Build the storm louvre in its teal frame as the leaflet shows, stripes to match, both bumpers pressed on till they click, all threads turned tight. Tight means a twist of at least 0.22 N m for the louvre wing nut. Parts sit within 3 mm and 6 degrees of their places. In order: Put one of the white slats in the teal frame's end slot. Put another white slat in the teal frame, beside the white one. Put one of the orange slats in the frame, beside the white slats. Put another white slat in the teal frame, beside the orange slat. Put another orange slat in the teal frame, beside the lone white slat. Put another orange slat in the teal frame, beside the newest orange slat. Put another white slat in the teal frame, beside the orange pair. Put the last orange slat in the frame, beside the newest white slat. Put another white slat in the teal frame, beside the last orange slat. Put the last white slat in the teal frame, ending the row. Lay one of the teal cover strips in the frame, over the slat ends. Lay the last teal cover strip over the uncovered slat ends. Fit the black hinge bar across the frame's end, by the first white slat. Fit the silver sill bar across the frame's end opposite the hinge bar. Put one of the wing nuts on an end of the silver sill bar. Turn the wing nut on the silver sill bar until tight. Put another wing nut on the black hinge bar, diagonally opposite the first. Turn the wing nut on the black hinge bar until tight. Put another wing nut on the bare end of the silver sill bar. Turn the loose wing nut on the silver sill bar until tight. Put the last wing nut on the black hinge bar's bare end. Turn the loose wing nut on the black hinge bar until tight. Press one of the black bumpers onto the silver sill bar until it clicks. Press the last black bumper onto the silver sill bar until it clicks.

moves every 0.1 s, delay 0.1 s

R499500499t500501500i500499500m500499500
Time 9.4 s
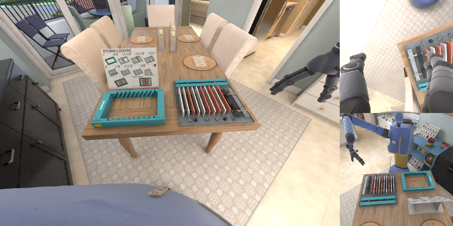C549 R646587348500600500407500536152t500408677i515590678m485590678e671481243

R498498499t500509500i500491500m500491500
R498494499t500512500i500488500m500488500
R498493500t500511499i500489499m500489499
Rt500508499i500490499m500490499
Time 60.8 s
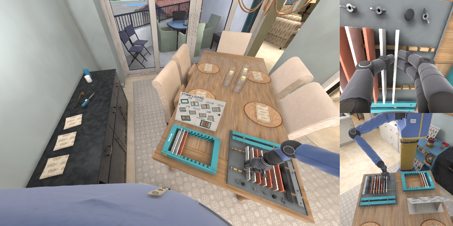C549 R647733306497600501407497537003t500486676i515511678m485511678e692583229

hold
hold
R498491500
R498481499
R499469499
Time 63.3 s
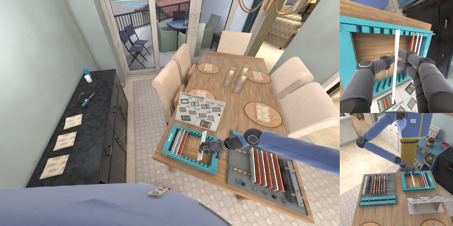C549 R560712334448584516422446531001t500487676i515511677m485510678e681598257

R464514511503500505500
R474517507e489516511
R483515505
R492509502
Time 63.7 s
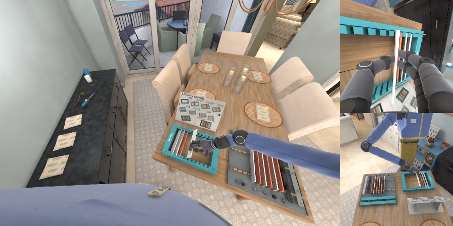C549 R544716339442579518426439530001t500487676i515511677m485510678e675608264

hold
hold
hold
hold
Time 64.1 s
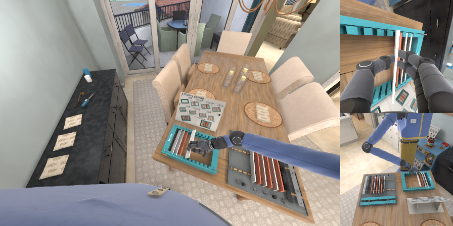C549 R542718340442579519427439530001t500487676i515511677m485510678e673609265

R499501500
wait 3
R499503500501500501500
R499506500502500502500
R498508500501501502500
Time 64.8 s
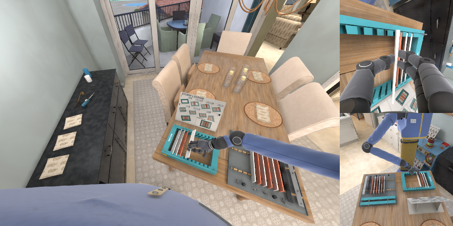C549 R542719340441579519427438529001t500487676i515511677m485510678e673610264

R497507501
R495508501
R495508502
R496509502
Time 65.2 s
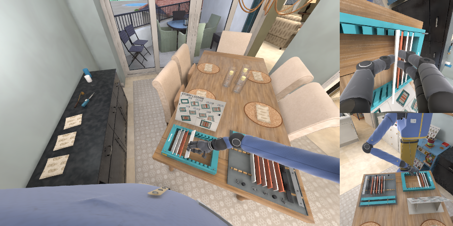C549 R541722341440577520428437529001t500487676i515511677m485510678e672612264

R496509502501500500500
R493511501503501499500
R490513500503502499500
R490513501502502499500
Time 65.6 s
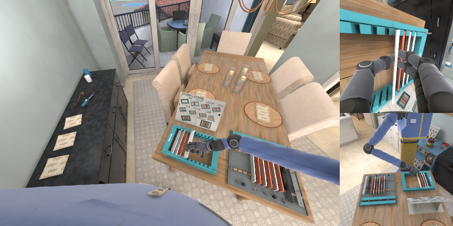C549 R540726342440577522428437529001t500487676i515511677m485510678e671615264

R491512503e494505506
R492512503
R493510502
R494508501
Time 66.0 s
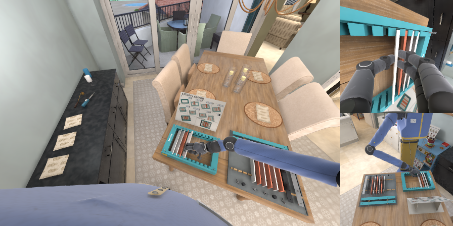C549 R536731343441577524428437529001t500487676i515511677m485510678e668619266

R496505501
hold
hold
hold
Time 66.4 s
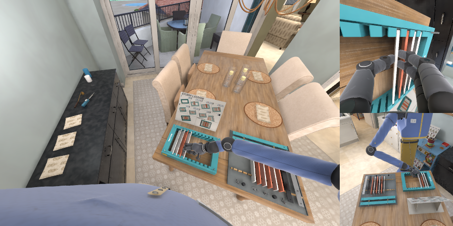C549 R535733343441577524428437529001t500487676i515511677m485510678e666621267

R499501499t500511496i500492497m500492497
Rt500501500i500499500m500499500
Rt500499500i500501500m500501500
Rt500497500i500502500m500502500
Rt500497499i500503499m500503499
hold
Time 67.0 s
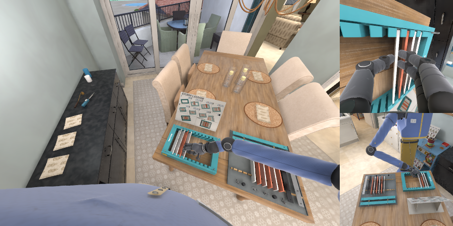C549 R535734343441577524428437529006t500485676i515513678m485513678e666621267

Rt500500499i500502500m500503500
Rt500500501i500502500
Rt500499501i500502501m500502500
hold
R502496498m500501500
R509488496
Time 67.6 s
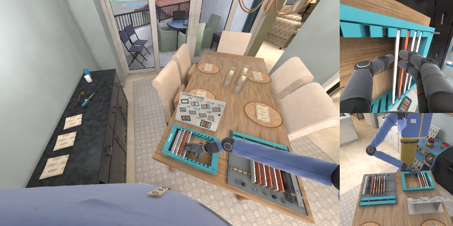C549 R535734343441577524428437529012t500482676i515516678m485516678e666621267

R519481492500499499500
R529478488499499498500
R538480485498500496500e524470479
R544486485498500495500e523468479
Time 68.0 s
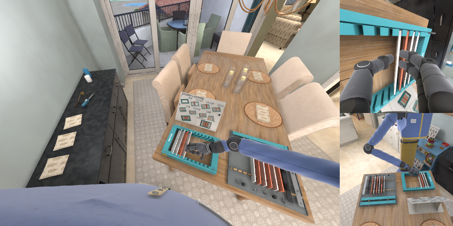C549 R543726340442578523427438528012t500482676i515517678m485517678e672615261

R547493484497500494500e521470479
R549497483497500493500e519473477
R549499482496500493500e517475477
R550499483496499492500e516476477
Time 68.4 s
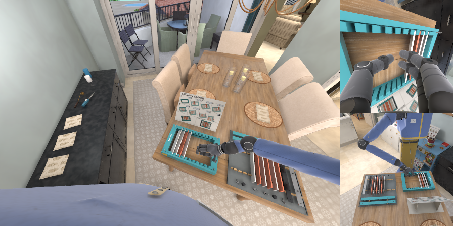C549 R563722333449583521422445531012t500482676i515517678m485517678e681603252

R549499483497499492500e514477478
R549498484497500492500e513477478
R549499483496500492500e512478477
R549499483496500492500e510480478
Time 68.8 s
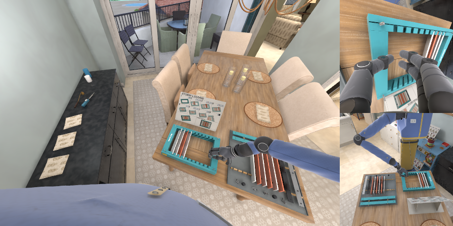C549 R585721326458589518417455533012t500482676i515517678m485517678e687593242

R550499483496500492500e509480479
R550499484497500492500e508481480
R549499484497500492500
R549499483496500492500
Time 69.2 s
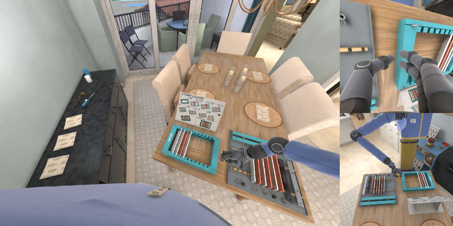C549 R607721319468594513413465535012t500482676i515517678m485517678e690586233

R549498483496500492500
R549499483497500492500
R549499484497500492500e504485484
R550499484496500492500
